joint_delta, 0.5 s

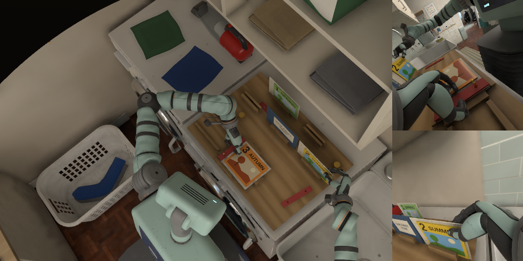R joints 71 72 -54 103 -98 28 -121, 608 -113 988, 1 85 -53, 100 -1 1, 6, tips 13 30 105, 18 48 106, 4 49 105. L joints 66 76 -52 109 147 -84 -18, 422 207 885, -29 -3 -96, -2 100 -2, 13, tips 14 -22 91, 15 -56 92, 6 -38 53. Torso joints 167. Base. Camera 144 -268 2485, 13 36 -92, 78 -61 -13

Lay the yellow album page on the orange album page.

R501501500502498500503494t502523490i499483494m500491497 L505570537523525502507505t499504500i499496500m500501508 B500500500
